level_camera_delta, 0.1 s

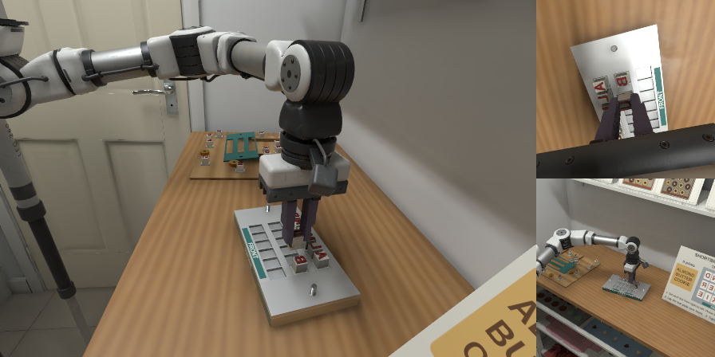R 56 255 326, 0 100 1, -95 1 -30, 17. Base. Camera 329, 2 45 89, 100 -5 0

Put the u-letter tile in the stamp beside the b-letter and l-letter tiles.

R500511500500500500483 B500500500
